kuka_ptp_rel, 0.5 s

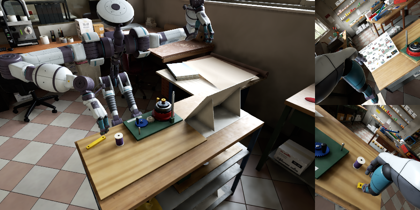R joints 133 74 -107 125 57 -59 54, 673 -321 92, 3 -4 -100, 99 12 2, 36, tips 21 29 153, 30 86 155, 6 86 155. L joints 125 94 -49 122 97 -96 30, 477 483 424, 0 0 -100, -100 0 0, 119, tips 21 14 152, 30 -130 154, 6 -130 154. Torso joints 389. Base. Camera 1467 -424 746, -72 41 -56, 49 87 0

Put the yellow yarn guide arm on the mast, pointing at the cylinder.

R: PTP_REL {A1 0.76, A2 1.09, A3 -1.51, A4 -0.33, A5 0.20, A6 1.43, A7 1.05}
R: GRIP(36.3)
L: PTP_REL {A1 -0.07, A2 0.04, A3 -0.08, A4 0.22, A5 -0.03, A6 0.08, A7 0.14}
SET_torso({t1 1.5})
